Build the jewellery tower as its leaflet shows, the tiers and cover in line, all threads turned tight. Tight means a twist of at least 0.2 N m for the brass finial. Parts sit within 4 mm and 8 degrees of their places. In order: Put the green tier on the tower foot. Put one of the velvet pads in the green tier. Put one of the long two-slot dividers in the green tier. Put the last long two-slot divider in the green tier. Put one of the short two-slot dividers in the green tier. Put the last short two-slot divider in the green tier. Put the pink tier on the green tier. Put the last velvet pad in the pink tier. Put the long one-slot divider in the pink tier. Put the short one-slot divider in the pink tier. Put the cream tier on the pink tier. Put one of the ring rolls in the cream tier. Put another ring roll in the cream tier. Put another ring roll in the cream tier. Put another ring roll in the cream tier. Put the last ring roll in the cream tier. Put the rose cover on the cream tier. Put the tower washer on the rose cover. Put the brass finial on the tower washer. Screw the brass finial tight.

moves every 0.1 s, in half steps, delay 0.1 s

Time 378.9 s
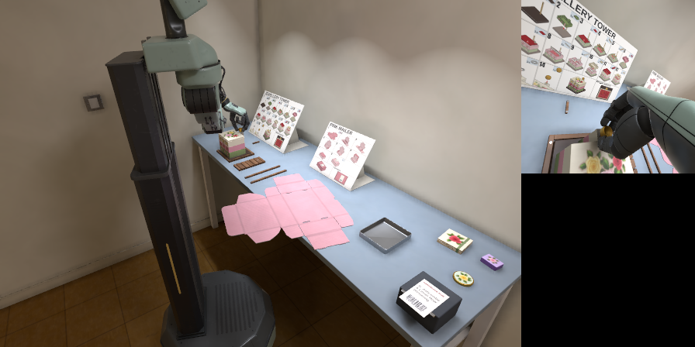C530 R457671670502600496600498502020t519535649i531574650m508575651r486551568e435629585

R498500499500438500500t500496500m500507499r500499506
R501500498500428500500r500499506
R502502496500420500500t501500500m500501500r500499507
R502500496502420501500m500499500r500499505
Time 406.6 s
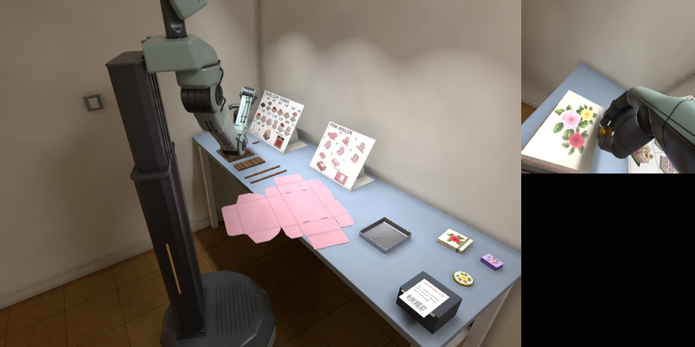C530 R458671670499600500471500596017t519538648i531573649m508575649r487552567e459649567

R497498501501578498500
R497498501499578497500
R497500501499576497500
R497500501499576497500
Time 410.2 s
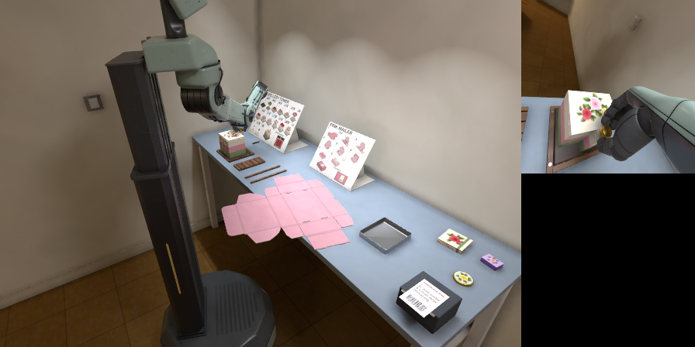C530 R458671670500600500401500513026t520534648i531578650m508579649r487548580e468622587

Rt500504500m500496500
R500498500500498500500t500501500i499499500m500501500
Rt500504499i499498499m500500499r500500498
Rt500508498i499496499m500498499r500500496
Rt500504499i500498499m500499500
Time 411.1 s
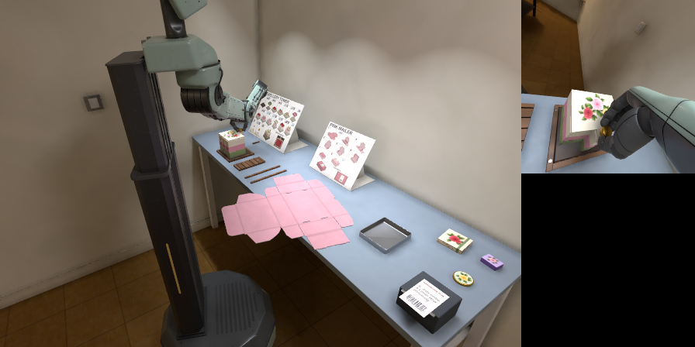C530 R458671670500600500401500513018t519536649i531573650m508575649r487549574e468622587

R500498500500546500500m500498499r500501497
R498500499500548500500t501508498i499496499m500497499r500501497
R498500499500558500500t501509498i499495499r500501497
R498500499500568500500
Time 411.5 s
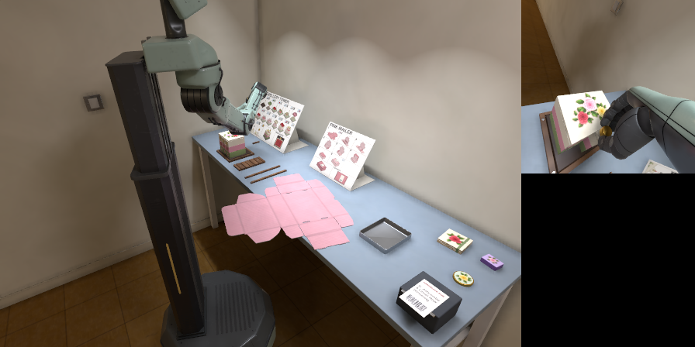C530 R458672670500600499410500543017t519537648i531573650m508574649r487550570e467632580

R498500499501572498500r500501498
R498500499501574498500t502509498r500501499
R500500500500576500500
R500500500500578500500
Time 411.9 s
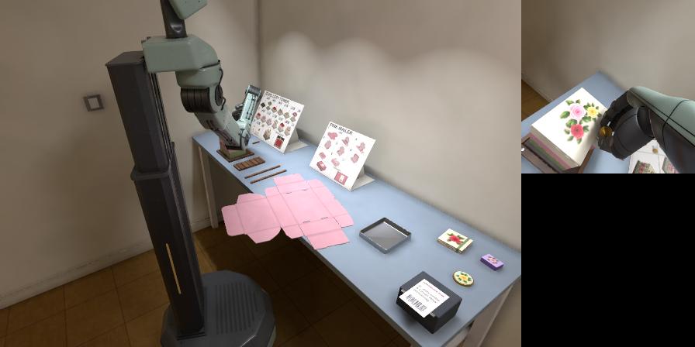C530 R458671670500600500445500583017t519537648i531573650m508574650r487551568e461646570

R498500499501578498500m500496498
R498500499499578497500
R498500499499578497500
R498500499499578497500
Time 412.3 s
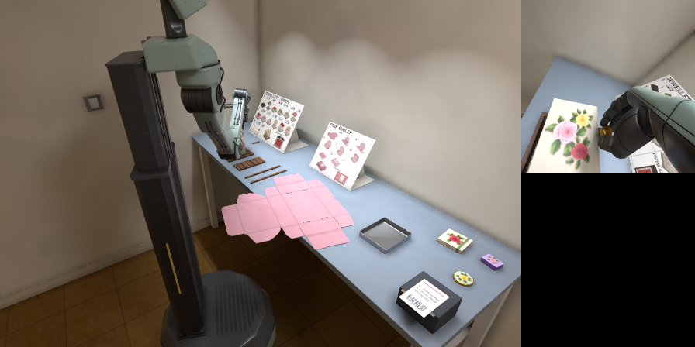C530 R458672670499600500509500600017t519538648i531573650m508575649r487551568e451653563

R500500500499578497500
R500500500499580497500
R500500500499580497500
R500500500496580498500
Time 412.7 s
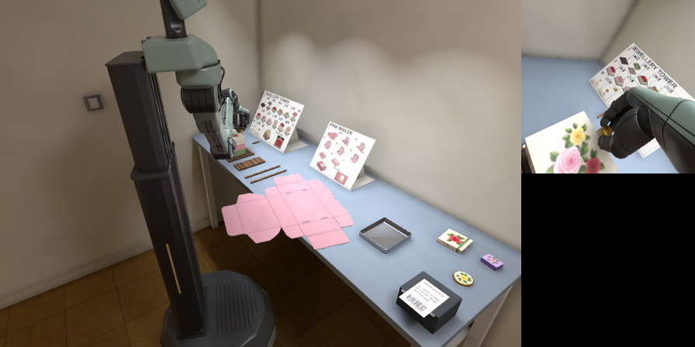C530 R458672670499600501564500577017t520538648i531573650m508574649r487551568e443651566

R500500500496580498500
R500500500496580498500
R498498499498574499500t501506499i499496499m500497499
R498498499499552497500t500502500i500499500m500499500
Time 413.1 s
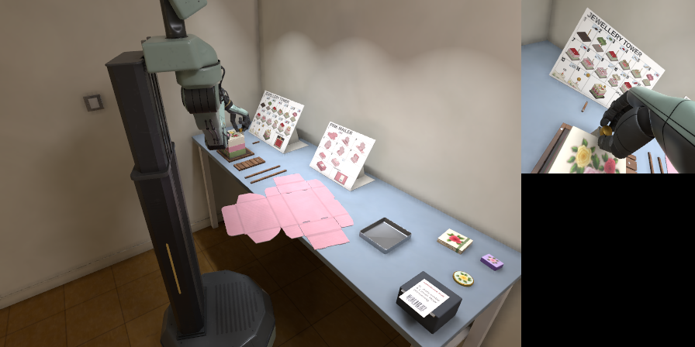C530 R458672670499600500594501533017t520538648i531573650m508574649r487551568e439643575

R498498499498524499500t500499500i500501500m500501500
R501500498498504499500
R501500498498486499500t500499500i500501500
R501500498498458499500t500499500m500501500
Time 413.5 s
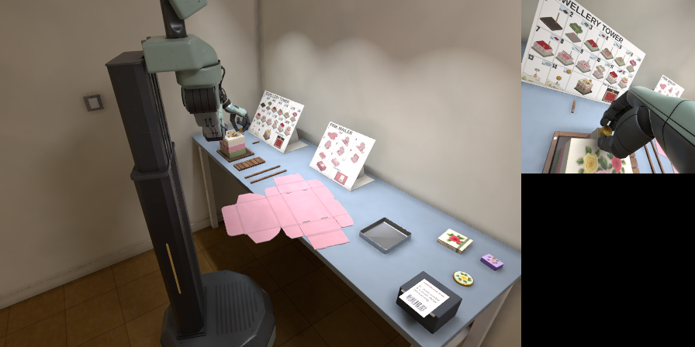C530 R458672670500600500599500512020t520536649i531575650m508576649r487551568e437637579

R501500498500434500500t500497500i500503500m500503500
R499500497502424501500m500504500
R499500497500420500500
R501500498500418500500i500503500m500501500r500498505
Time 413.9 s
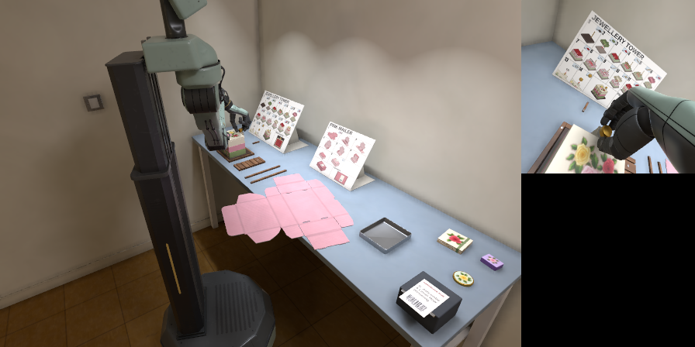C530 R457672670500600500586500551025t519534649i531577651m508579649r487551568e440646571

R502500501501420503500i500502499m500499500r500499506
R502500501501422503500r500499506
R501500498501422503500r500499507
R501500498501422503500
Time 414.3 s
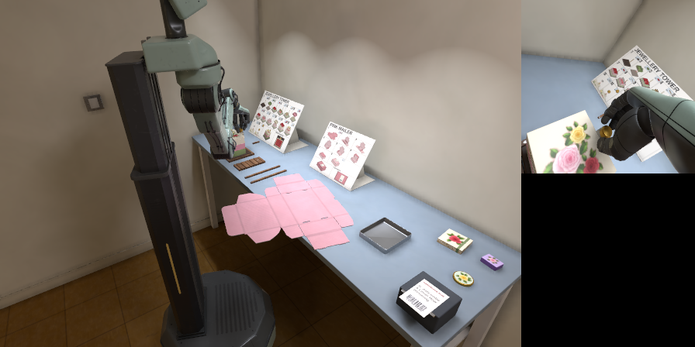C530 R458672670501600499541500591027t519533649i531579650m508579649r487550573e447653564

R503500499499422502500r500499504
R503500499499422502500
R502500501501422503500r500500501
R502500501501422503500
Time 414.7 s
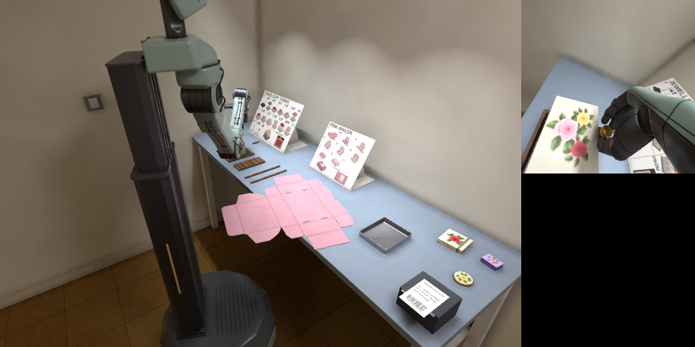C530 R458672670501600500475501597027t519533649i531580650m508579649r487548579e458650566

R502500501499422502500
R501500498498424504500
R500498500498424504500
R502498501499430502500
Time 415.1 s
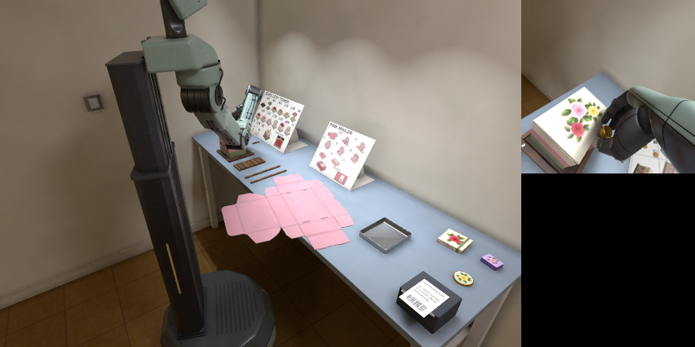C530 R458672670501600500425500566027t519533649i531580650m508579649r487549579e465639575

R500498500499440502500
R501498498499450502500
R500498500500454500500
R500498500500458500500t500502500m500499500
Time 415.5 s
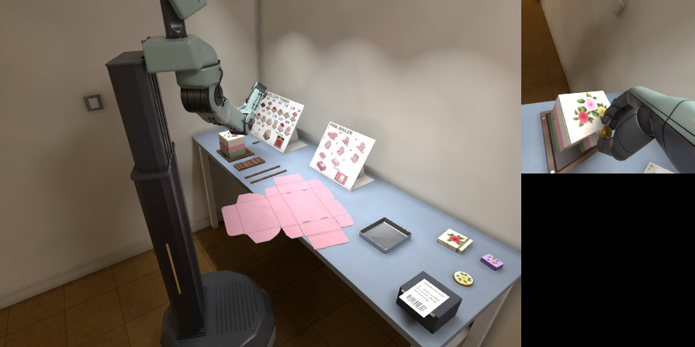C530 R458672670500600500404500527027t519533649i531580650m508579649r487549579e468625585

R500498500498468499500t500505500i499496500m500496500
R500498500498482499500
R498498499500492500500t500499500m500496500
Rt500499499i500496500m500497500
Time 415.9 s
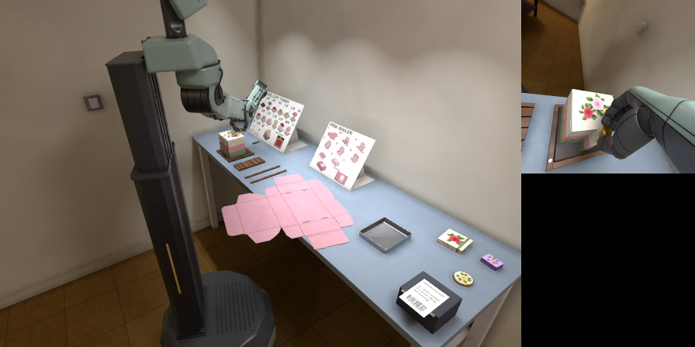C530 R458672670500600500400500507022t520536649i531577650m508576650r487549579e468617590

Rt500504499i500501500m500499500
Rt500509498i500499499m500499499r500500498
Rt500507499i500501500m500500499r500500496
hold
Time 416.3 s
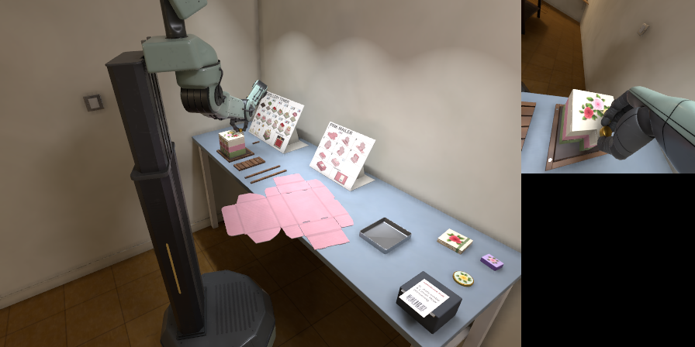C530 R458672670500600500400500506020t520536649i530575649m508574649r487549578e468617590

R498498499500502500500t500506499m500498499r500500496
R498500499500506500500t500507498i500499499m500497499r500500497
R500500500500514500500t501508498i500498499r500500497
R500500500500530500500t501509498m500496499r500501497
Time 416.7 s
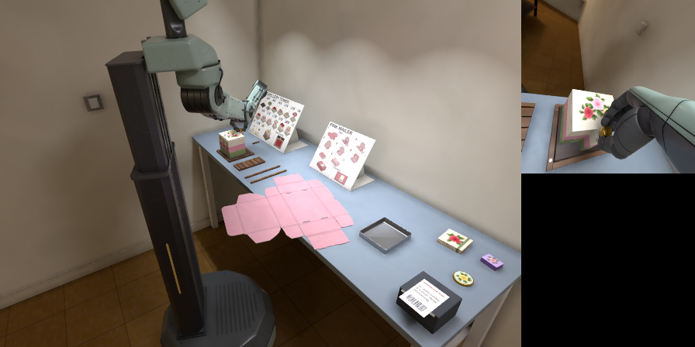C530 R458672670500600500401500512019t519537648i531575649m508575649r487549573e468620588

R498500499500544500500t501510498i500498500r500501497
R498498499500548500500r500501497
R498500499500550500500r500501497
R498500499500558500500m499495498
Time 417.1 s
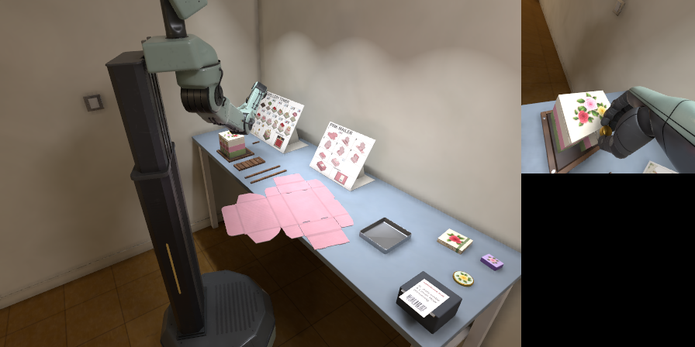C530 R458672670500600499409500541018t519538649i531575649m508575650r487550570e467630582

R496500498502570501500r500501498
R498500499502574501500
R497500501500576500500
R497500501500578500500
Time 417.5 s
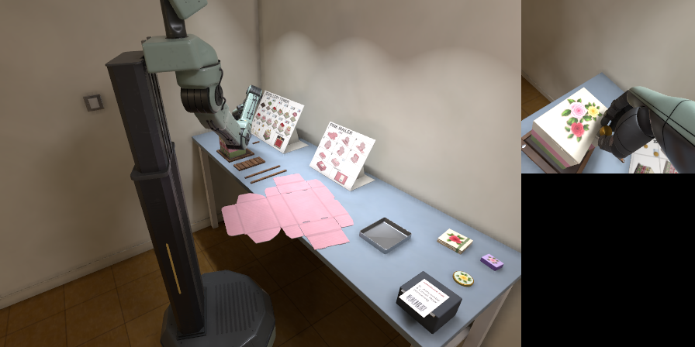C530 R458672670499600499447500585018t519538649i531575649m508575649r487551567e461647569

R497500501501580498500
R497500501501580498500
R497500501501578498500
R499500502499578497500
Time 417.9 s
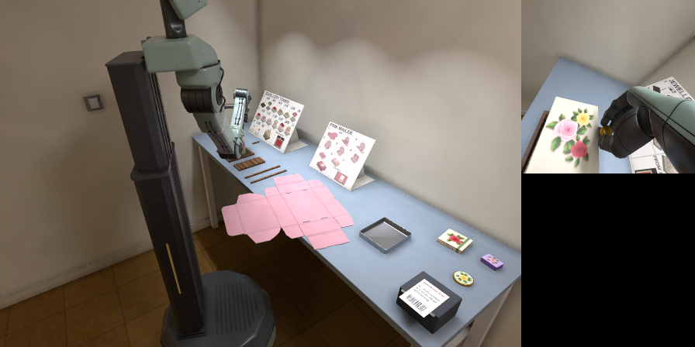C530 R458672669499600500498500600018t519538649i531574649m507575650r487551567e455652564

R499500502499578497500
R499500502499578497500
R499500502499580497500t502508498i499497499r500501500
R499500502499582497500
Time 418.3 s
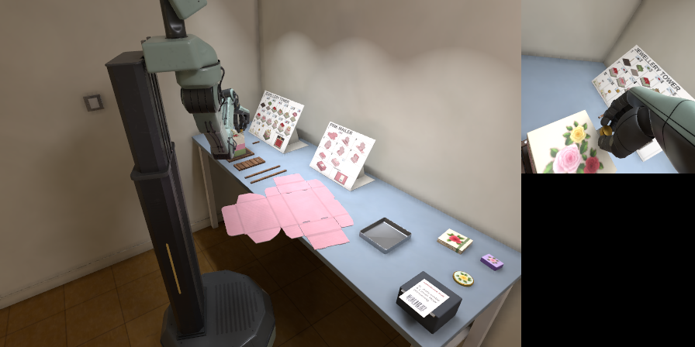C530 R458672670499600500554501584018t519538649i531575649m507575650r487551567e447653564

R500500500499582497500
R500500500499582497500
R500498500499582497500m500496498
R500498500499560497500t500503499i500499499m500498499
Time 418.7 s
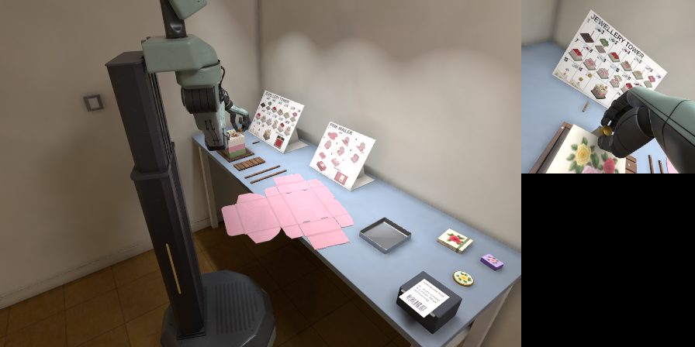C530 R457672670499600500593501537018t520538649i530575649m507575649r487552567e439645572

R500498500498532499500t499500500i500499500m500501500
R501498498500510500500t500499500i500501500
R501498498500494500500t500499500
R501500498498468499500t500499500i500501500m500501500
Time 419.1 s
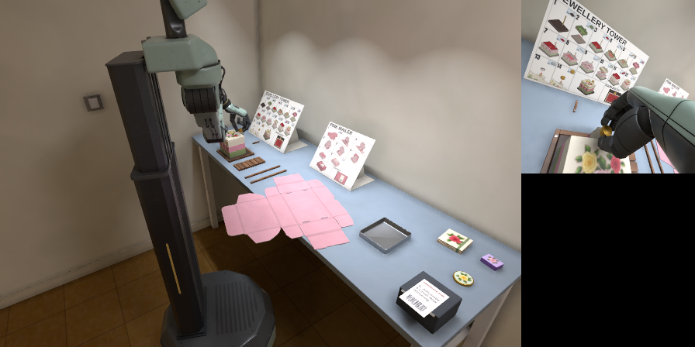C530 R457672670500600500599500516020t519537649i531576649m508576650r487552567e437638578

R501500498500440500500t500498500i500502500m500502500
R501500498500424500500t500497500i500502500
R501500498500420500500t500498500i500502500
R501500498502420501500t500498500r500498504
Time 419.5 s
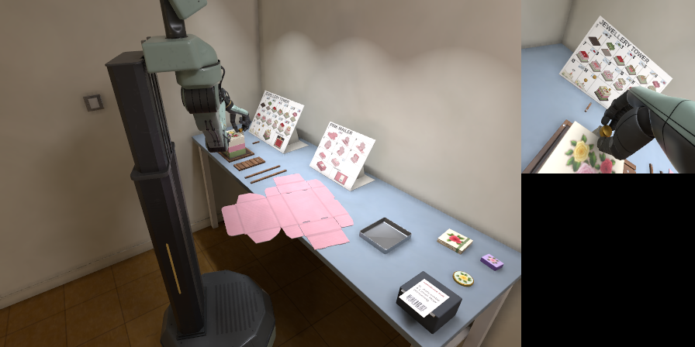C530 R457672670500600499581500559025t519534649i531578649m508578650r487552567e440646571

R500500500501420503500m500501500r500497507
R500500500501420503500r500497508
R501498498502422501500r500499507
R503498499502422501500r500500505
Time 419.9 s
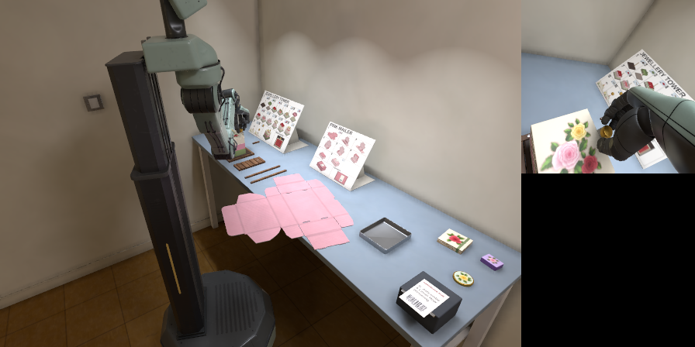C530 R457672670501600499533501594027t519533649i531579649m508579650r487549575e447653564

R503500499501422503500i500500501m501500500
R502500501501422503500r500500502
R502500501499422502500
R502498501499422502500
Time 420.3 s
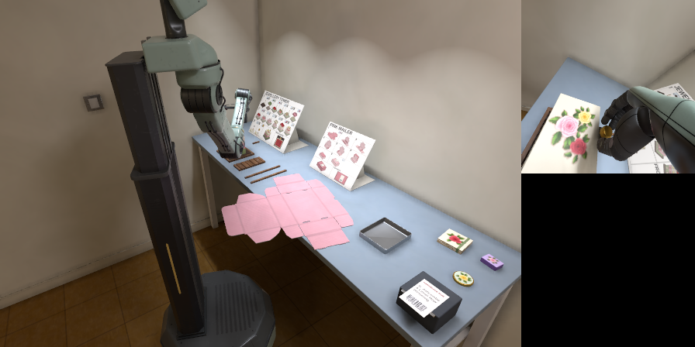C530 R458672670501600500467501594027t519533649i531579650m509579650r487549579e458650566

R502498501499422502500
R501498498498422504500
R501498498498424504500
R502498501501430503500
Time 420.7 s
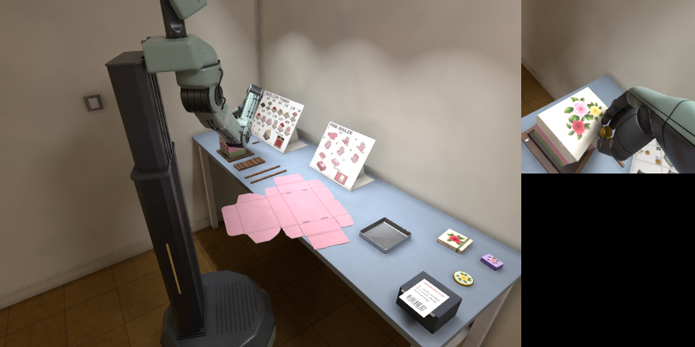C530 R458672669501600500424501566027t519533649i531579650m509579650r487549580e463642573

R502498501501442503500
R500498500499450502500
R500498500498454499500
R500498500500456500500t500503500i500497500m500498500
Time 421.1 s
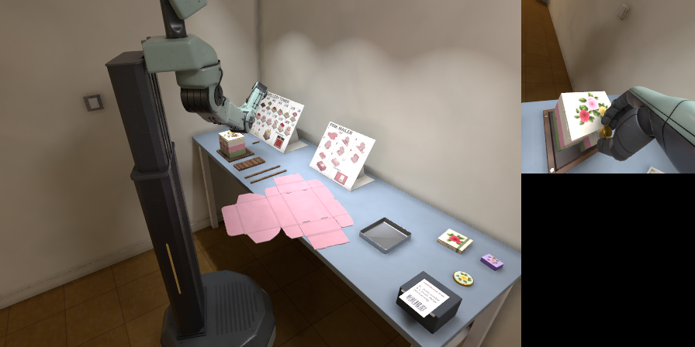C530 R458672670500600500404500527027t519533649i531579650m509579650r487549580e467629583

R500498500500468500500t500505500i500494500m500495500
R498498499500482500500t500505500
Rt500501500i500498500m499500500
R500498500t500504499i500498499m500500499r500500499
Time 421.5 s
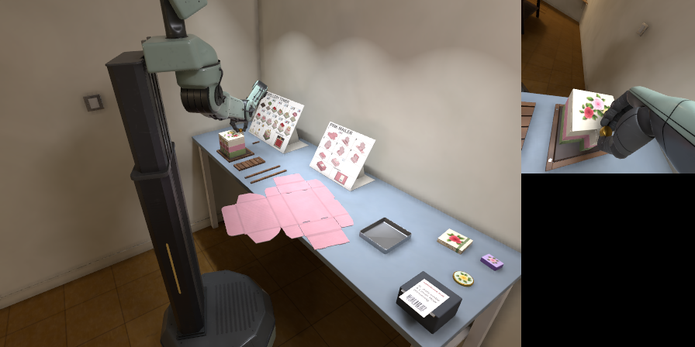C530 R458672670500600500400500506020t519536649i531573650m508576650r487549580e468617590

Rt501508498i499497499m500498499r500500496
Rt501509498i499497499m500497499
R500498500500502500500t500504499i500499500m500499500r500500496
R500498500500506500500t500504499r500500497
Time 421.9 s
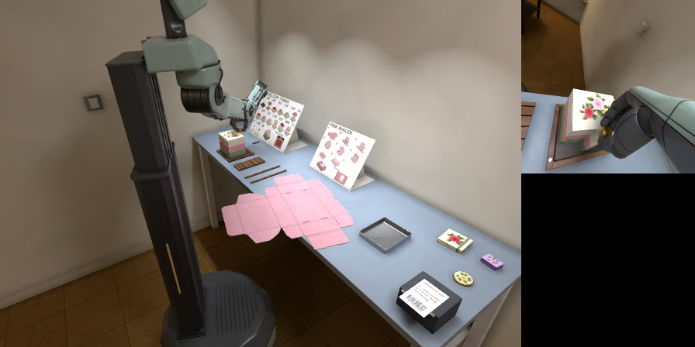C530 R458672670500600500400500507018t520537649i530573650m508576649r487549575e468617589

R500498500500514500500t500505498i500498499m500498499r500500497
R500500500500530500500r500500497
R498500499500544500500t501507498i499496499m500496499r500501497
R498498499500550500500r500501497
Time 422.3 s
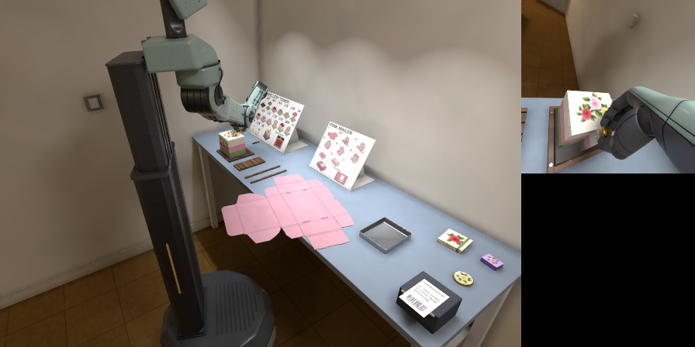C530 R458672670500600500404500528018t519537648i531573650m508575649r487549572e468627584

R498498499500552500500t501509498i499496499r500501497
R498500499500560500500t501510498m499496499r500501498
R498500499500568500500i499496499r500501498
R498498499501572498500t502510498r500502499
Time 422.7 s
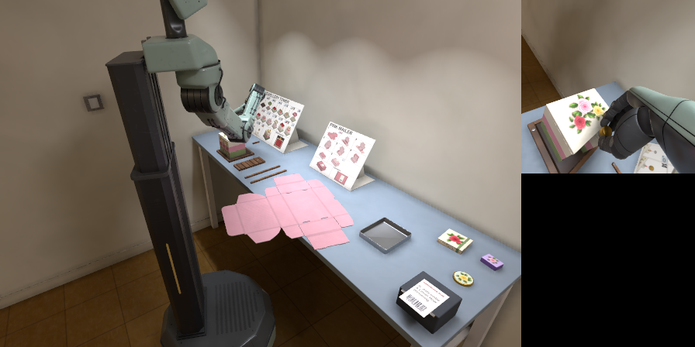C530 R458672670500600500422500563017t519537648i530572650m508574649r487550569e465638576

R498500499501574498500
R500500500500578500500
R498498499500578500500
R498500499499576497500
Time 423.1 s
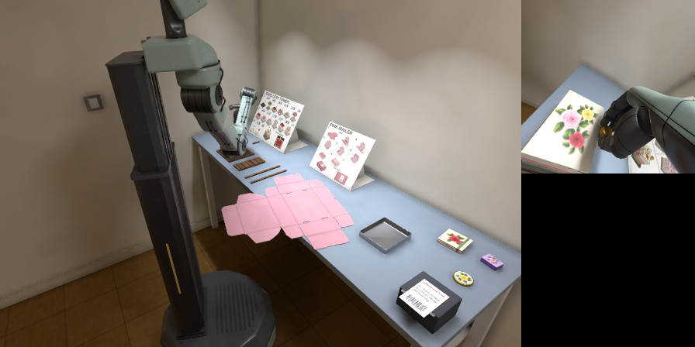C530 R458672670499600500477500597016t519538649i530572650m507575650r487552568e457651565

R500500500499576497500
R500500500499576497500
R498500499499576497500
R498500499499576497500
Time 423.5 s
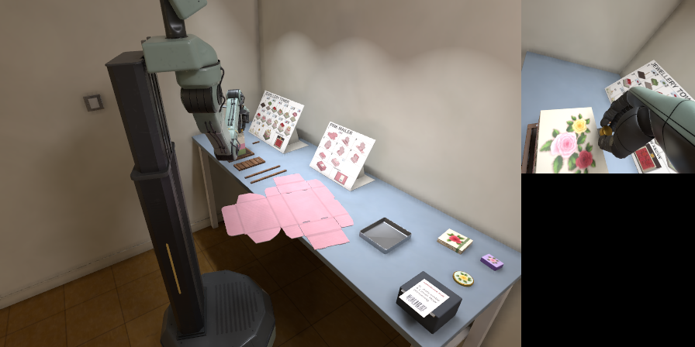C530 R458672670499600500534500594016t519538648i530573650m507575650r487552568e449654563

R500500500498576499500
R500500500498578499500i499494498m500495498
R500500500497580496500
R500500500496580498500
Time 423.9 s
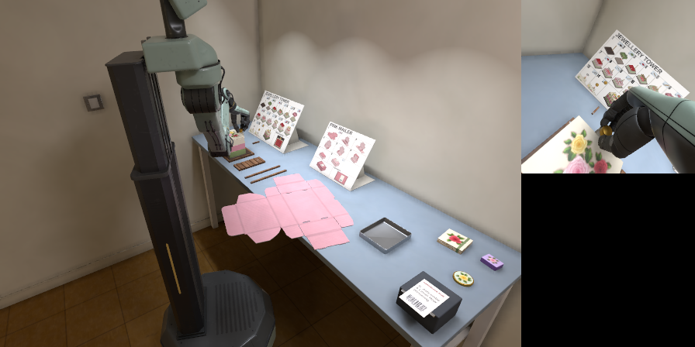C530 R458672670499600501581500559016t519538649i531572650m507574650r487552568e441648569

R500498500496576498500t501506499i499496499m500497499
R498498499496552498500t501502500i500499500m500499500
R498498499498522499500t501500500i500501500m500501500
R499498497498502499500t501499500i500501500
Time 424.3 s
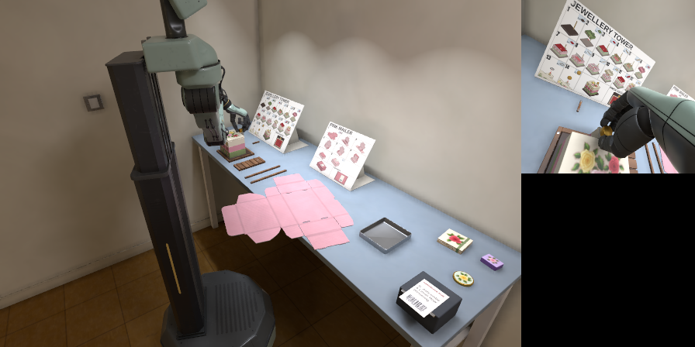C530 R457672670500600500597500524017t518537649i531573650m507575650r487552568e438641576

R501500498498484499500i500501500m500501500
R501500498500456500500t500499500i500501500
R501500498500432500500t500497500i500504500m500503500
R499500497500420500500t500496500m500504500
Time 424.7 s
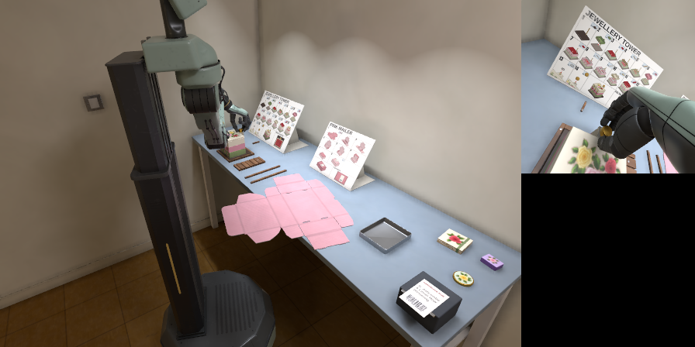C530 R457672670500600500589500545021t519536649i531575650m507577650r487552568e439643574

R501500498500418500500t500497500
R501500498502420501500t500499500i500502500m500501500r500498505
R503500499501422503500m500499500r500499506
R503500499499422502500m501499500r500499506
